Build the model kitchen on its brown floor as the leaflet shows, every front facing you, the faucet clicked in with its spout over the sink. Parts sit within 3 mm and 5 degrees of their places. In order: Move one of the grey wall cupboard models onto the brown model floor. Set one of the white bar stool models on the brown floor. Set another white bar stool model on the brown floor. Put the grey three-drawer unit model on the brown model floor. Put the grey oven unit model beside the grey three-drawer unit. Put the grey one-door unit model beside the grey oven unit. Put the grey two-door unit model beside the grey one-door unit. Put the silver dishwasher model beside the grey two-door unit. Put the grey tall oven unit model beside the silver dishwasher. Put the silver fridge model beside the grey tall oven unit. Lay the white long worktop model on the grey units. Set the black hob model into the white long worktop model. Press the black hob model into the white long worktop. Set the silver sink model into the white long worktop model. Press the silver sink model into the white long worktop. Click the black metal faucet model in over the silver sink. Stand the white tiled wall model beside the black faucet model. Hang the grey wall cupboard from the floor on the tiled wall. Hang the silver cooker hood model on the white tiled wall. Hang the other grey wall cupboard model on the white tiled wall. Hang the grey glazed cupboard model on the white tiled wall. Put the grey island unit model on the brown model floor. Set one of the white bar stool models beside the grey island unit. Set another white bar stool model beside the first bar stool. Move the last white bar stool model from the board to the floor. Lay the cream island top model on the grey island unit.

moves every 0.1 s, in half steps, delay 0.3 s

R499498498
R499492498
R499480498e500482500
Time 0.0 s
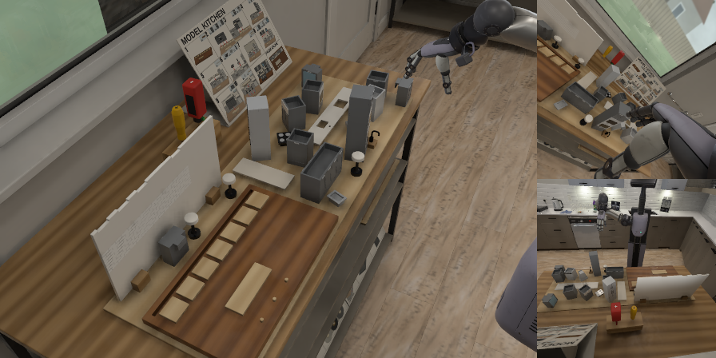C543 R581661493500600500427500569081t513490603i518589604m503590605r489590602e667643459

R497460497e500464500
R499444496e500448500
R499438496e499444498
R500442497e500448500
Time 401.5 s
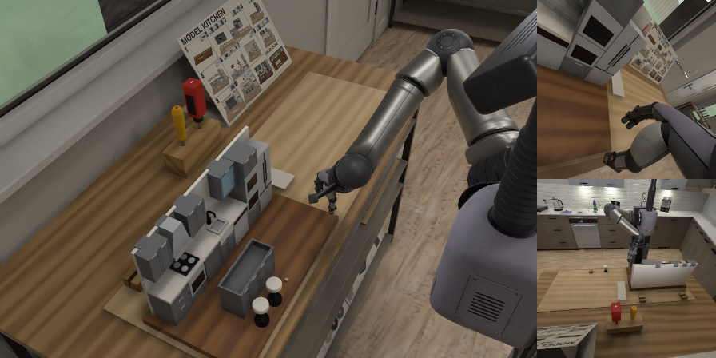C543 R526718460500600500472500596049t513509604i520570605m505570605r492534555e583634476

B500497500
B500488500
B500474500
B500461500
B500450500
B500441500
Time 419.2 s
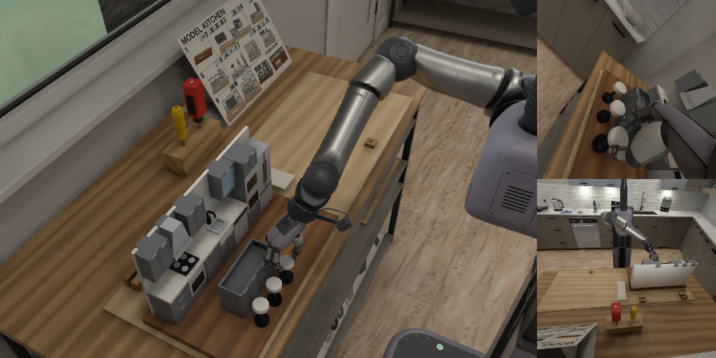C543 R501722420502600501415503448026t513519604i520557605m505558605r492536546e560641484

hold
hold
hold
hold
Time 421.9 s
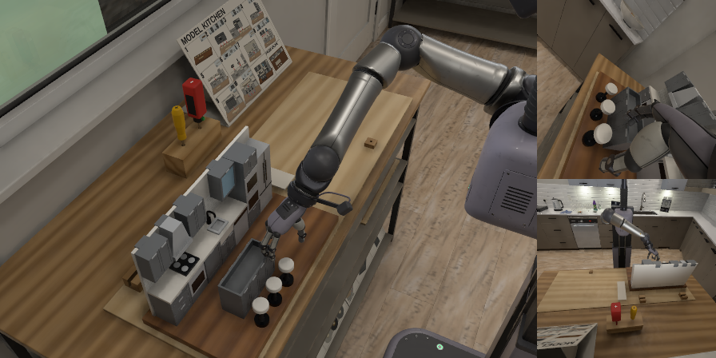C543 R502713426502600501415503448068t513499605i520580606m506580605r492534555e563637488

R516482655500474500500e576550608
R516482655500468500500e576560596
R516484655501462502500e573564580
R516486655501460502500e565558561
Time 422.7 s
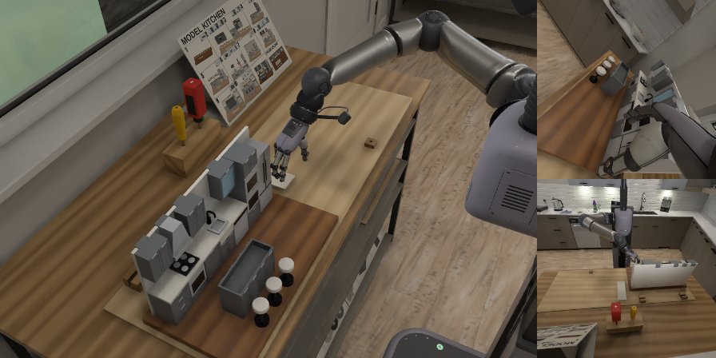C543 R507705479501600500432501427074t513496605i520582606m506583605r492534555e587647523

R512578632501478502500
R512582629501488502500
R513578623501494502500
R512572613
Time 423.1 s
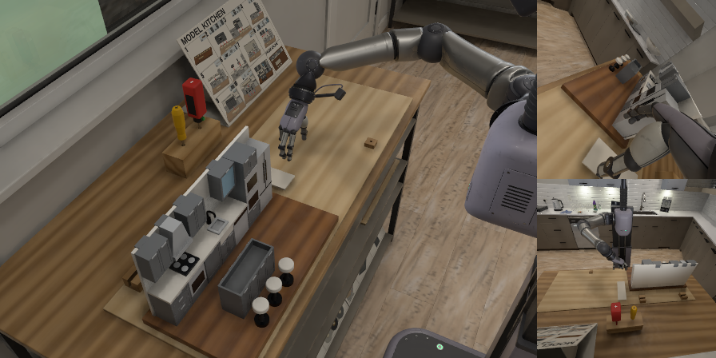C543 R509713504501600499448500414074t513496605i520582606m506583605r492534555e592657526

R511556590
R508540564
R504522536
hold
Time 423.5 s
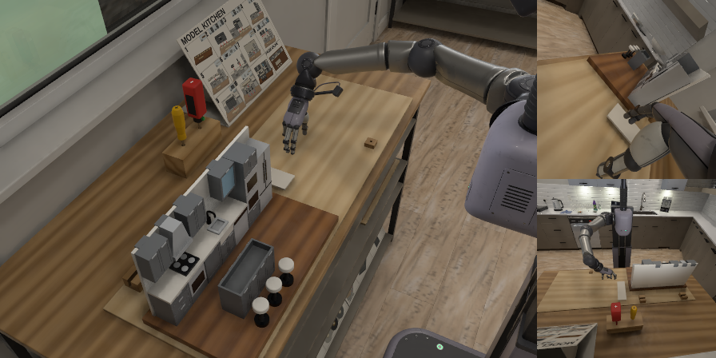C543 R511727525500600499452499412074t513496605i520582606m506583605r492534555e589666524

hold
hold
hold
hold
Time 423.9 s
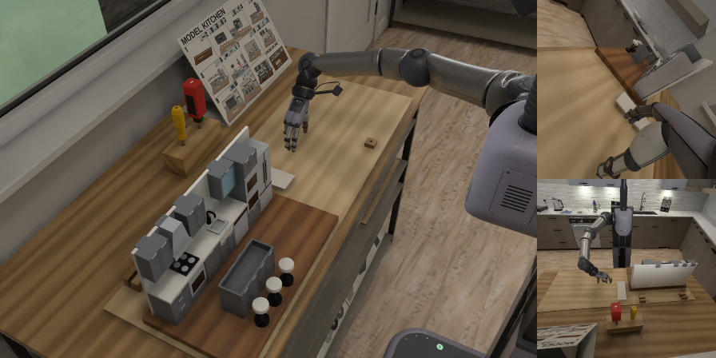C543 R512731532500600499452499412074t513496605i520582606m506583605r492534555e584670520

hold
R502496496
hold
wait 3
B502504500
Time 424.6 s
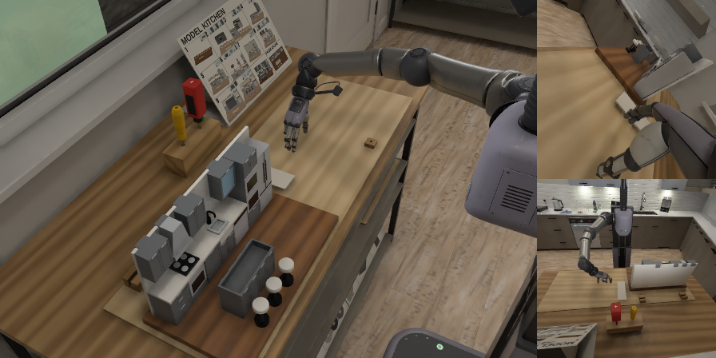C543 R512731532500600500452500413074t513496605i520582606m506583605r492534555e584669521

B507514500
B514528500
B520541500
B524549500
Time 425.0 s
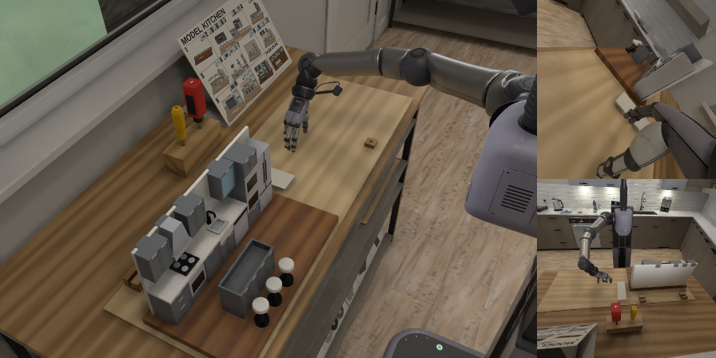C543 R512730531499600500452499413074t513496605i520582606m506583605r492534555e584669521

B524551500
B522547500
B517537500
B511522500
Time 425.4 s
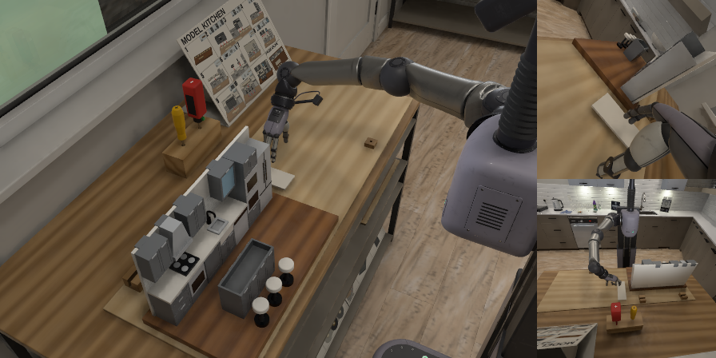C543 R495730520500600500452500412074t513496605i520582606m506583605r492534555e570669511

hold
hold
hold
hold
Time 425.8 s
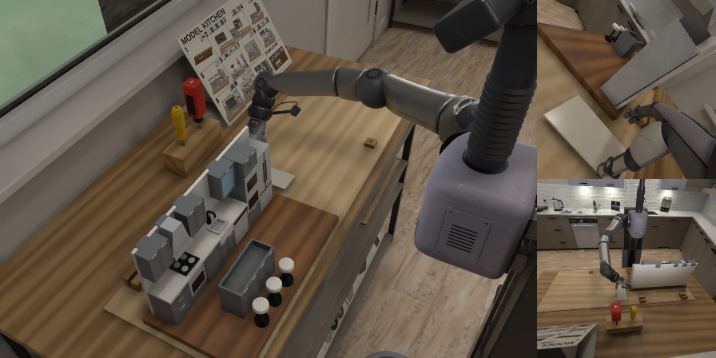C543 R483731510500600500452500412074t513496605i520582606m506583605r492534555e557669501

hold
hold
hold
hold
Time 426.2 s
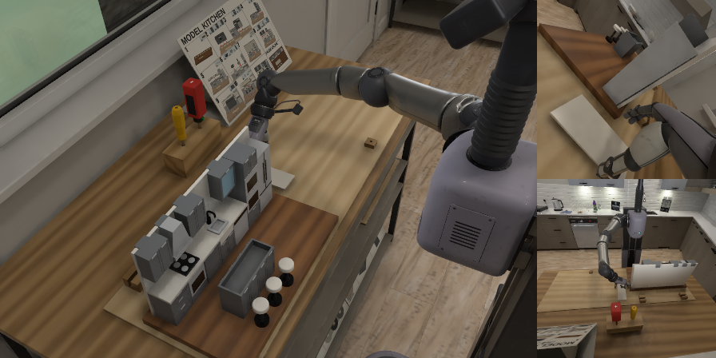C543 R484730512500600500452500413074t513496605i520582606m506583605r492534555e557669501

hold
hold
hold
hold
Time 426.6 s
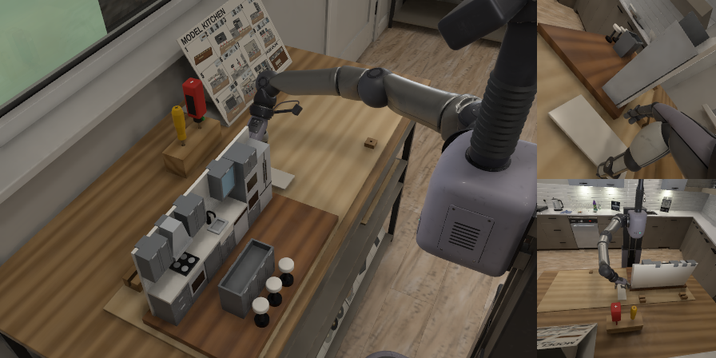C543 R484731512500600500452500413074t513496605i520582606m506583605r492534555e556669501

R506506495
R513516491
R518526490
R518530493500502500500
R510532494
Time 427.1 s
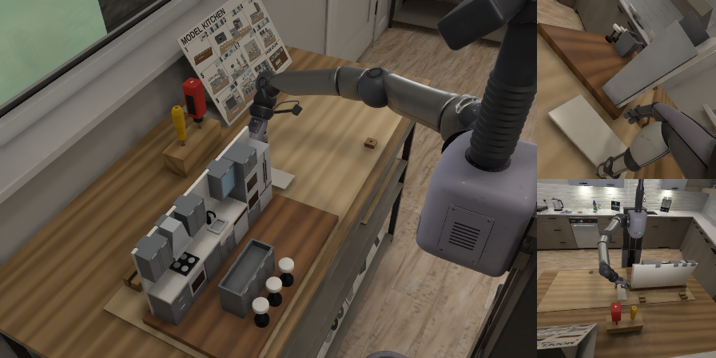C543 R484731511500600500452500412074t513496605i520582606m506583605r492534555e557670501

R507532496
R503532497
R503530497
R500518497
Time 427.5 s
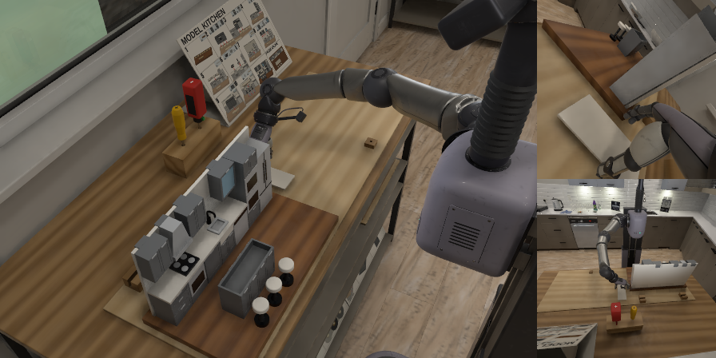C543 R487736510500600500451500413074t513496605i520582606m506583605r492534555e560671503

hold
R500500497
Rt500504500i500497500m500495500
Rt500505500i500496500
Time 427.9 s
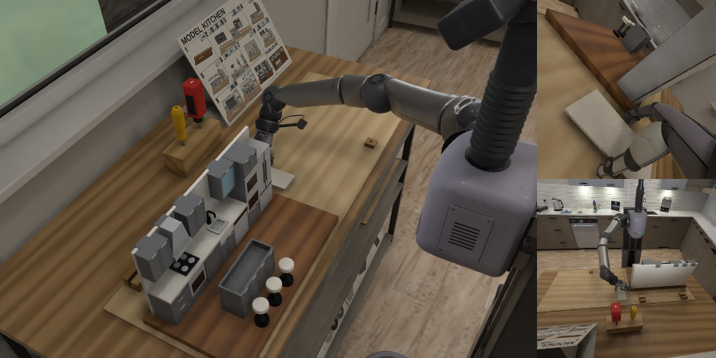C543 R487741510500600500451500413074t513496605i520582606m506583605r492534555e559674501

Ri500496500m500495500
Rt500504500i500496500m500495500
Rt500504500i500496500m500495500
Rt500504500i500496500m500495500
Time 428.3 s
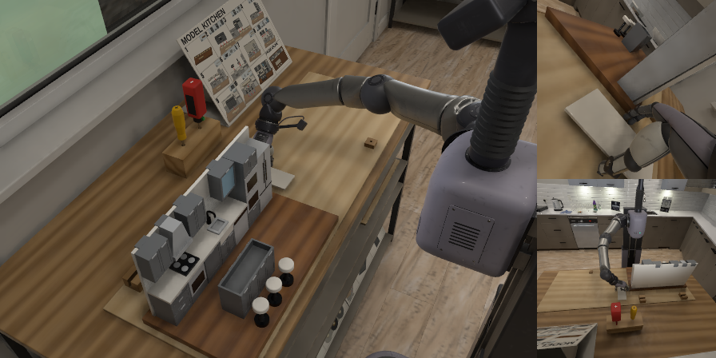C543 R487742510500600500451500413068t513499605i520580606m506579605r492534555e558674501

Rt500504500i500496500m500495500
Rt499500500i500496500m500495500
Ri500496500m499500500
Rt500502500i500501500m500499500
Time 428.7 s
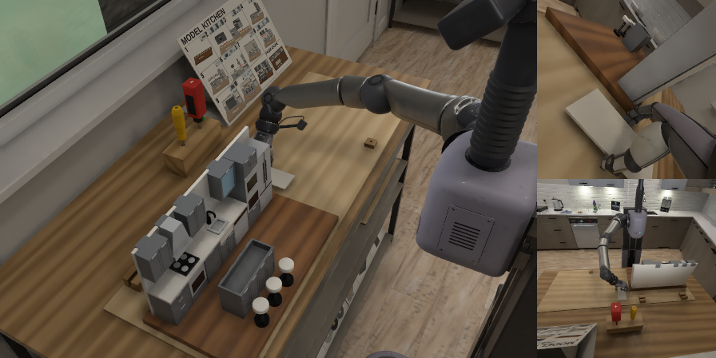C543 R487742510500600500451500413058t513504605i520574606m505574605r492534555e558674501

Rt500510500i500499500m500498500r500500499
Rt501516500i499496500m500494499r500500497
Rt501516500i499493500m500493499
Rt501515499i499492500m500491499
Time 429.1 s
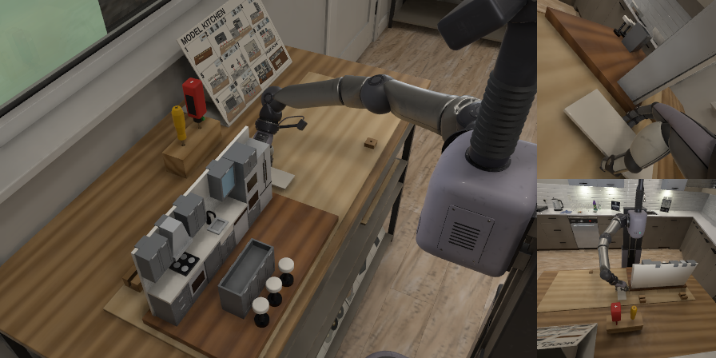C543 R487742510500600500451500413057t513503605i520573606m505573605r492534555e558674501

Rr500500498
Rr500500498
Rr500500498
hold
Rr500500498
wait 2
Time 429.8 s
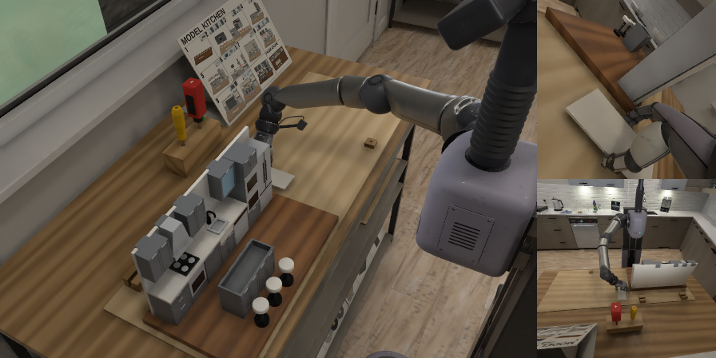C543 R487742510500600500451500413054t513505605i520572606m505572605r492534550e558674501

R500478497r500501498
R500452497
R502414496
R505386493502502499500
R505364490i500493500r500501499e537436529
R505350488500504500500e535434526
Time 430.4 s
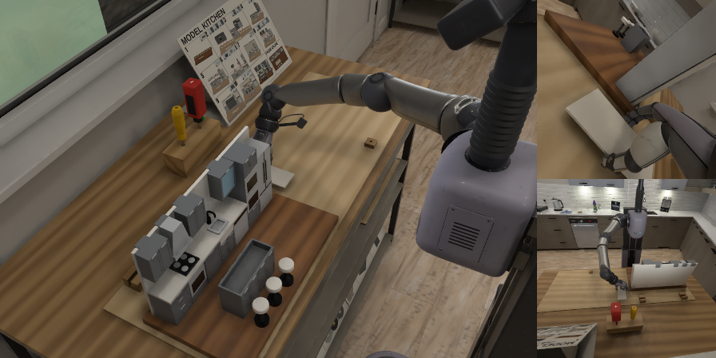C543 R487739510500600500451500413054t513505605i520572606m505572605r492535548e559672502

R505346488
R505342488500504500500
R507344486500506500500
R512350480500510500500
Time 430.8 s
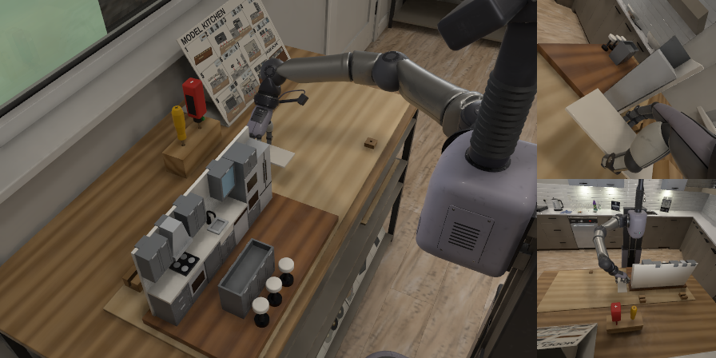C543 R487718509500600500450500414054t513505605i520572606m505572605r492536547e565661507

R527378451500522500500
R544412416499536498500e588464523
R559454384499550498500
R563482365498558501500
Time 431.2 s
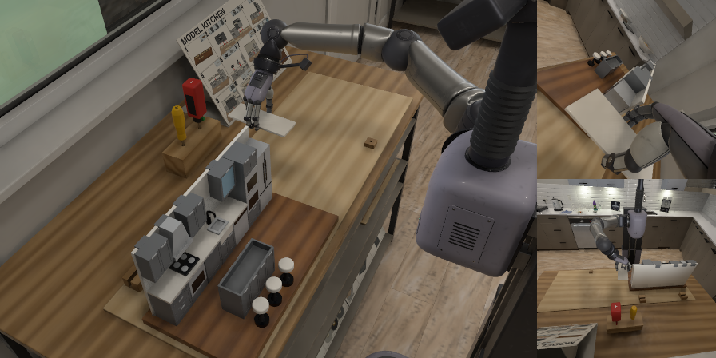C543 R489691508500600501447500415054t513505605i520572606m505572605r492536547e570649509

R557504354498564501500
R546518348498566501500
R531534348497566500500e505466490
R514546349496566501500e462456480
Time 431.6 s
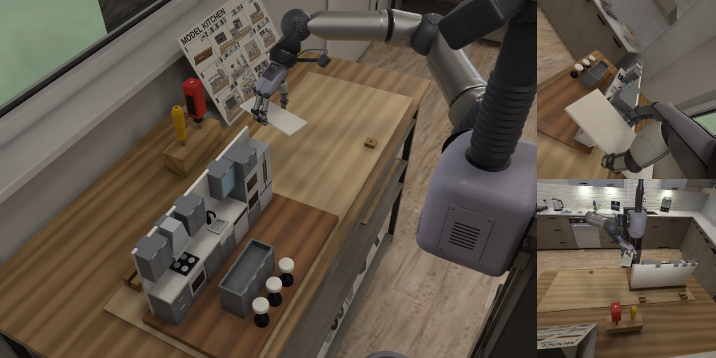C543 R498680488500600501423501436054t513505605i520572606m505572605r492536547e589642512

R493554353496566501500e413450466
R476558358497566503500e372448446
R459560362498566501500e340458423
R446560365498564501500e328478400
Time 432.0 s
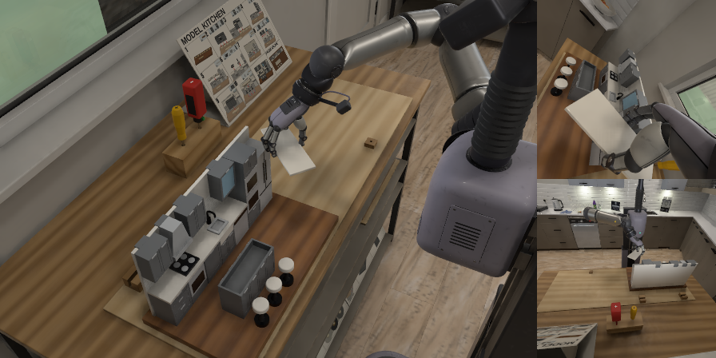C543 R503685466501600501406501466054t513505605i520572606m505572605r492536547e589637511

R432560371498562501500e331496378
R426560376497560503500e346518366
R426558385498556501500e369532362
R432554398498550501500e394544367
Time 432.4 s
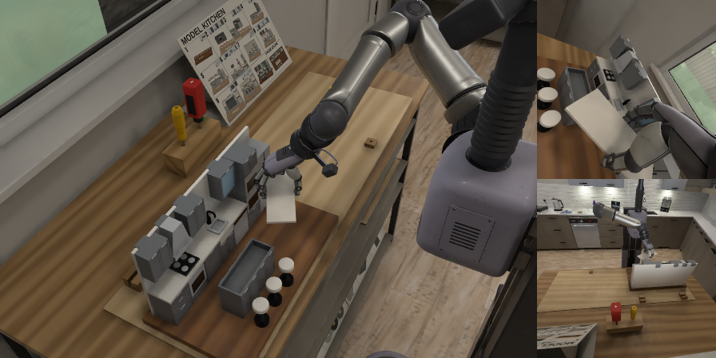C543 R496697439501600501400501509054t513505605i520572606m505572605r492536547e557629494

R449550425498538501500e429542398
R467542452498524501500e456536433
R485528479498512501500e478526468
Re491512487
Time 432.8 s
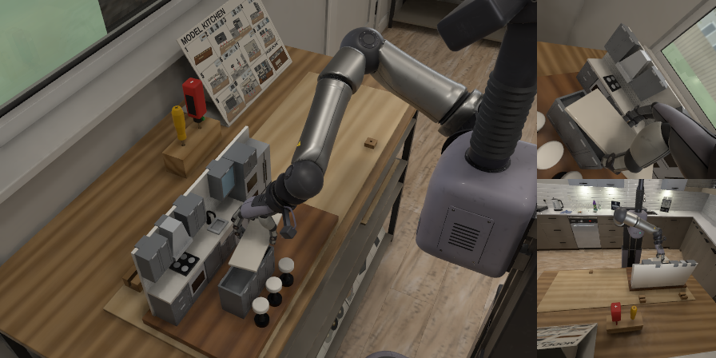C543 R484707420501600500408500540054t513505605i520572606m505572605r492536547e537635471

hold
hold
hold
hold
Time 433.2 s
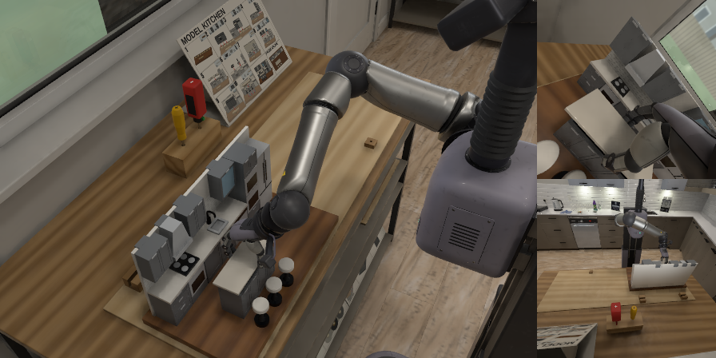C543 R480712415500600500412500547054t513505605i520572606m505572605r492536547e534638467

hold
R501500502
hold
R501500502
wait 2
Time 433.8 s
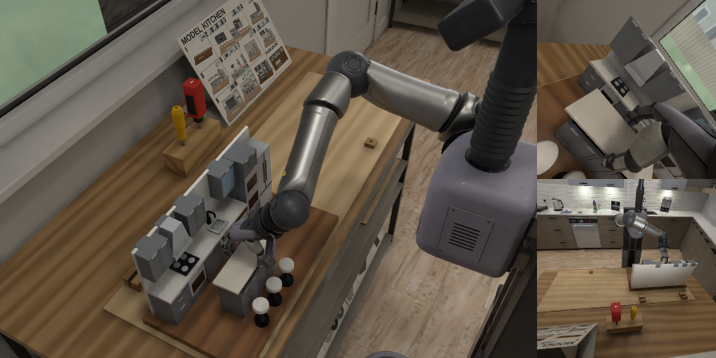C543 R480712416500600499412500547054t513505605i520572606m505572605r492536547e534638467

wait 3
R498502501500502497500
R497508500499502493500
R497512500499502493500
R499514498
R500512500
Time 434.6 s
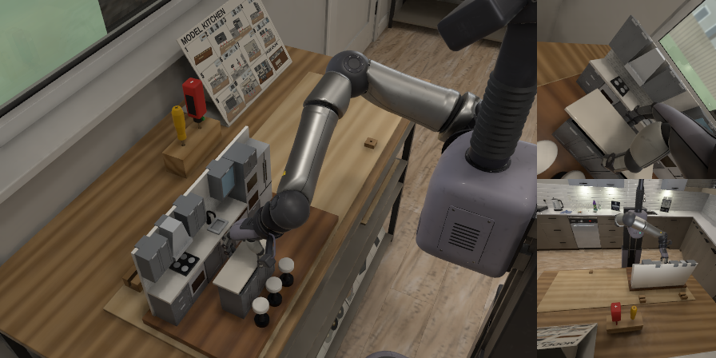C543 R480712416500600499412500547054t513505605i520572606m505572605r492536547e534638467

R502510499
R502508499
R502508499
hold
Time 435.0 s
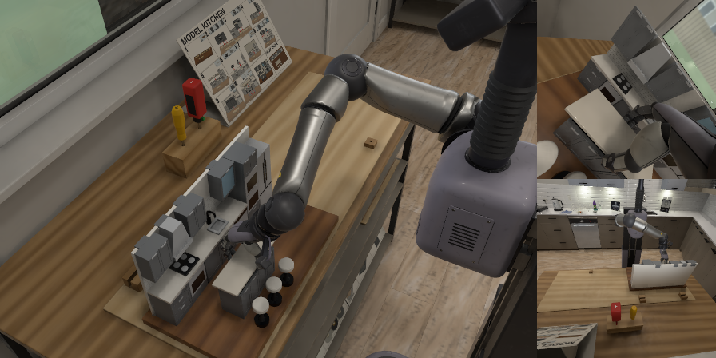C543 R480715416503600499412503548054t513505605i520572606m505572605r492536547e533640467

hold
hold
hold
hold
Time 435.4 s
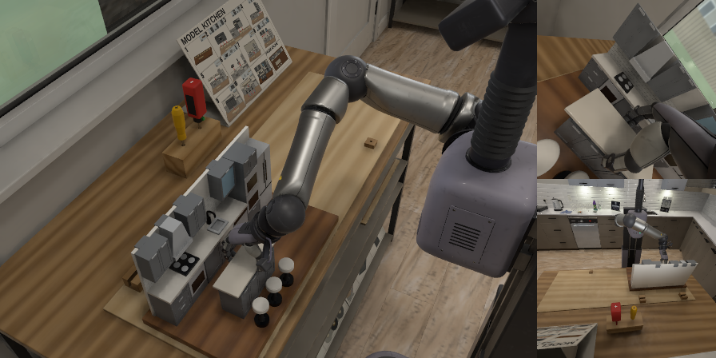C543 R480716416503600499412503548054t513505605i520572606m505572605r492536547e533640466

R500500500
R500502500
hold
R502502499
R502502499
hold
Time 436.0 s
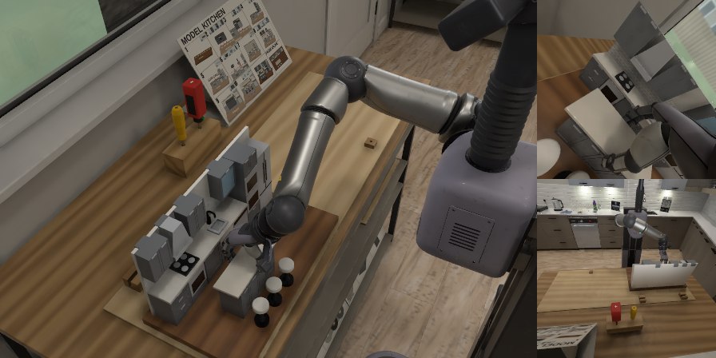C543 R480717416503600499412503548054t513505605i520572606m506572605r492536547e533641466

R500502500
Ri500494500m499493499
hold
hold
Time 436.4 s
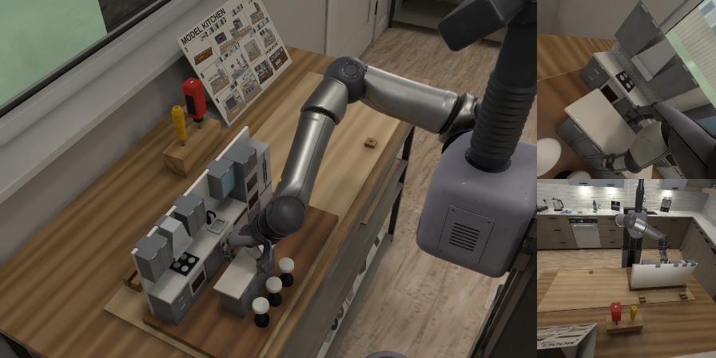C543 R480717416503600499412503548054t513505605i520572606m506572605r492536547e533641466

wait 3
Rt501508500i500497500m500496500
Rt500499500i500499500m500499500
Rt500499500i500502500m500502500
Rt500498500i500503500m500503500
Rt500497500i500505500m500504500
Rt500495500i500506500m500507500r500499502
Rr500499504
